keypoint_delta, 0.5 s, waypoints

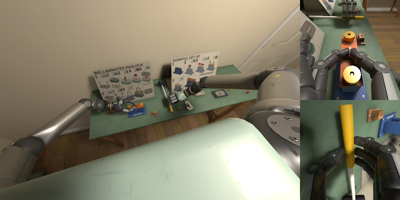R 160 711 404, -70 70 -14, -68 -71 -18, 12, tips 0 -16 145, 23 14 146, 0 14 147, -23 14 146. L -116 648 346, 93 33 17, 17 5 -99, 0, tips 0 7 143, 23 -77 146, 0 -6 145, -23 -78 145. Base. Head -16 58. Camera 1600, 0 85 52, 100 0 0

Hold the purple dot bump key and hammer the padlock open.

R536516516440419472468427483t500523489i500489496m500487494r500488495 L500503500499501499499501499t500481489i500500500m500530481r500500500 E501500
